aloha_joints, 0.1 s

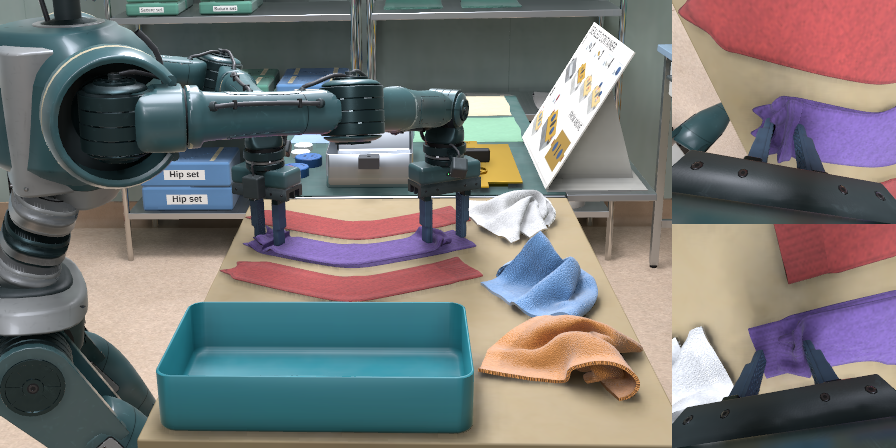R joints 88 8 -102 50 -84 79 -50, 591 -69 21, 0 0 -100, -100 -3 0, 52. L joints 77 27 -93 121 75 -88 131, 325 51 16, 1 -1 -100, 60 -80 1, 28. Torso joints 364. Base. Camera -140 -1514 576, 33 89 -32, 93 -36 -3
[1.349, 0.473, -1.618, 2.116, 1.314, -1.541, 2.293, 0.26, 1.535, 0.134, -1.785, 0.877, -1.462, 1.383, -0.869, 0.48, 0.364, 0.000, 0.000, 0.000]

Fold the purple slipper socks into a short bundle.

[1.345, 0.469, -1.621, 2.105, 1.308, -1.536, 2.289, 0.21, 1.535, 0.132, -1.785, 0.874, -1.461, 1.383, -0.871, 0.48, 0.364, 0.000, 0.000, 0.000]
